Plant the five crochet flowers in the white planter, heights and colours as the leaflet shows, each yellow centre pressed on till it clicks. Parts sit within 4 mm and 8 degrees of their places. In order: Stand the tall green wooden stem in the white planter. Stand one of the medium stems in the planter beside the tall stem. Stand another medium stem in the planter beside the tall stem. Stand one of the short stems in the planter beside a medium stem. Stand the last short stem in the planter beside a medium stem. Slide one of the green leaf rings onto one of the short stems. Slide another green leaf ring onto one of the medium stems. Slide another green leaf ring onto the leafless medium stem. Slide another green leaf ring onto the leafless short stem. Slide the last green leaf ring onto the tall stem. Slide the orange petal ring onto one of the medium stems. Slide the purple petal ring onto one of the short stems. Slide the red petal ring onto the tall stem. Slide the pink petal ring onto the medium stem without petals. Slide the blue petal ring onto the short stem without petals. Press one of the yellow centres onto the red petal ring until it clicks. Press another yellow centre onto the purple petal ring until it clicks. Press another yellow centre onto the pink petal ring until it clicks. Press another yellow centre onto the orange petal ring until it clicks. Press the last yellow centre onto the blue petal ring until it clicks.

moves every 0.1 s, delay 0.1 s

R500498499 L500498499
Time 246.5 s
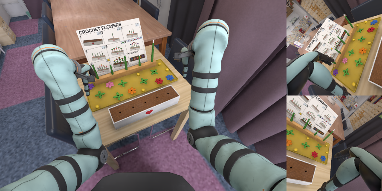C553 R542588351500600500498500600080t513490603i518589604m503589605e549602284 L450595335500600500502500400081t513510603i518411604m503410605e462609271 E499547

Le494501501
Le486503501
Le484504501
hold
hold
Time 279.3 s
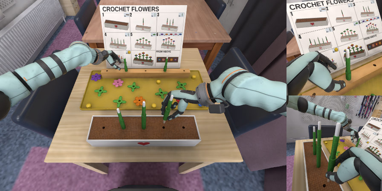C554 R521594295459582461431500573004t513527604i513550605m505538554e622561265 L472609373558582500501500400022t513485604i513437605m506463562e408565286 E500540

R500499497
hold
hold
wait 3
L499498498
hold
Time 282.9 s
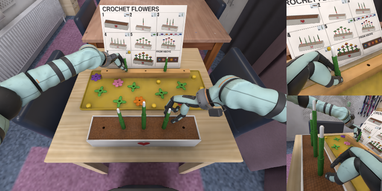C554 R527603300459582460431501572008t513524604i513553605m505538554e623566262 L479613373557582500501500400005t513473605i513449606m505463563e412567288 E500540

R520500538501513500500m500500504 L500497499t501492497i501506498
R513502545501515500500i500505501m500500505 L500492499m500500497
R507503550501516500500 L500486498t500493498m500500497e499492502
R504504551501516500500m500500503 L499479498e497488503
R503504551501517500500 L498473497i501507498m500500497e496487502
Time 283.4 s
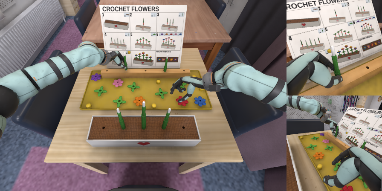C554 R534604325449581471451501587021t513516604i513563605m505537561e622566264 L479609372557582500501500400003t513472604i513449605m505463558e412565288 E500540

R503504551501517499500 L498473488500503500500e490488498
R504503552501517499500 L496477476500507500500e482490492
R504504552501517500500i499501500 L494482465500510499500m500500498e475492487
R503504551501516500500 L492486456500512499500
R503504548502516499500 L491488451499514500500
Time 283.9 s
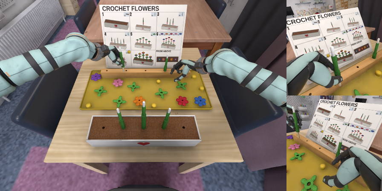C554 R537607354443581487480501598021t513516604i513563606m505537562e611569275 L477597361557582495490501401003t512472604i513449605m506463555e402558284 E500540

R502503543502515499500 L492488451499515500500
R501501531501511499500 L492488451499515500500
R501500519501507499500 L492488451499515500500
R500499508 L493488451499515499500
L493490451499515499500
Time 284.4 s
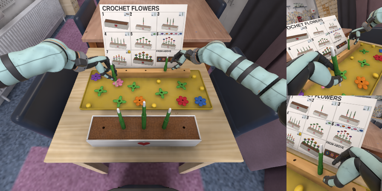C554 R538608372442582499499500600022t513516604i512564606m505537562e600569284 L473591334553582480465500406003t512472604i513449605m506463554e387553272 E500540

L493493454499516500500
R500499499 L493496456499516500500
L493500455499514500500
L493504453499512500500
L493508455499512500500
